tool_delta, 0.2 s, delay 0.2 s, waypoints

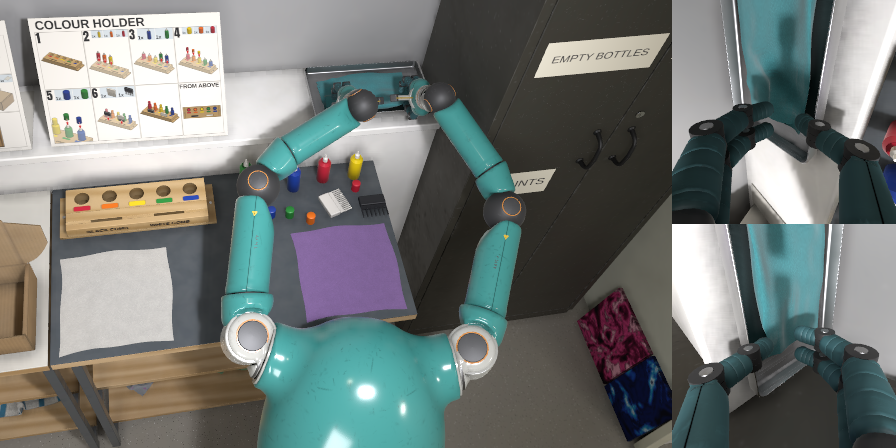R 331 1327 1299, -15 72 68, -14 -70 70, 20, tips 0 -19 145, 12 18 146, -12 18 147. L 155 1330 1260, -14 72 68, 14 70 -70, 20, tips 0 19 146, 12 -18 147, -12 -18 147. Base. Camera 1526, 9 83 55, 99 -11 0

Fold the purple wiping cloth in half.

R514482463499500500502t500499500i500500500m500501500 L485518463500500500499t500500500i500500500m500500499 B500500500
